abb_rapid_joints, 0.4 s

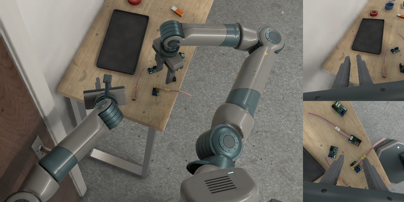R joints 107 102 -97 131 94 -100 -24, 323 -536 70, 0 0 -100, -80 60 0, 53. L joints 95 -10 -88 100 -128 60 -117, 502 -373 166, 39 -67 -63, -86 -50 0, 18. Torso joints 624. Camera 193 192 1313, 10 -44 -89, -94 -34 7
T_ROB_R: MoveAbsJ [107.4,102.1,-96.5,130.6,94.0,-100.4,-23.9], vmax, fine, tool0;
T_ROB_R: g_MoveTo 52.8;
T_ROB_L: MoveAbsJ [95.5,-10.4,-88.4,99.7,-128.4,60.0,-117.3], vmax, fine, tool0;
T_ROB_L: g_MoveTo 18.0;
Set_torso [624.0];

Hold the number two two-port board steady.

T_ROB_R: MoveAbsJ [108.6,100.3,-98.1,131.2,94.3,-99.7,-59.3], vmax, fine, tool0;
T_ROB_L: MoveAbsJ [95.4,-10.4,-88.5,99.7,-128.5,60.0,-117.2], vmax, fine, tool0;
Set_torso [624.9];
